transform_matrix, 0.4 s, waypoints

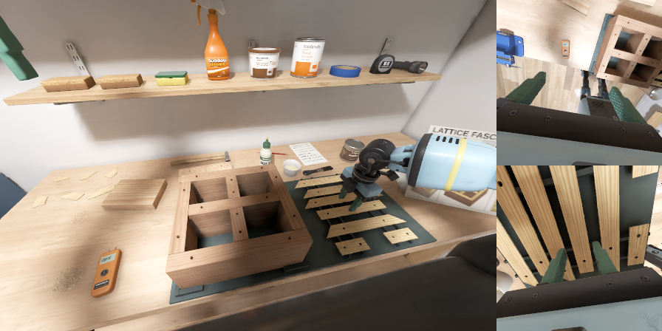R 398 -437 85, 0 1 -100, -100 -1 0, 46. L 391 268 524, 0 0 -100, 0 -100 0, 110. Base. Head -12 40. Camera 108 -17 563, 75 -15 -64, -20 -98 0
right matrix: 0.007 -1.000 -0.003 0.398 -1.000 -0.007 0.009 -0.437 -0.009 0.003 -1.000 0.085; gripper: 0.046
left matrix: 1.000 0.000 0.003 0.391 0.000 -1.000 0.001 0.268 0.003 -0.001 -1.000 0.524; gripper: 0.110
base: 0.000 0.000 0.000
head: -0.202 0.700

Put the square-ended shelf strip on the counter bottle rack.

right matrix: -0.012 -1.000 0.004 0.398 -1.000 0.012 0.008 -0.442 -0.008 -0.004 -1.000 0.037
left matrix: 1.000 0.000 0.002 0.391 0.000 -1.000 0.000 0.269 0.002 0.000 -1.000 0.524
